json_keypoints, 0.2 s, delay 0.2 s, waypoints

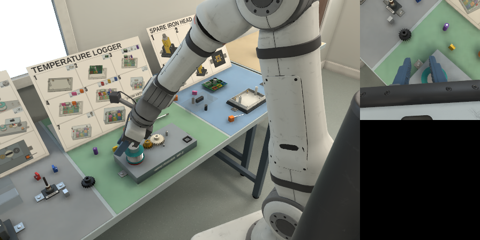R 447 290 109, 21 52 -83, 93 -37 1, 34. Camera -158 328 644, 75 -28 -60, -36 -93 -1
{"arm": {"points": [421.3, 228.1, 208.8, 422.1, 300.2, 109.2, 472.0, 280.4, 109.8]}}

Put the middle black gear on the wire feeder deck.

{"arm": {"points": [412.0, 306.5, 177.5, 408.1, 379.0, 78.2, 459.1, 362.0, 78.4]}}
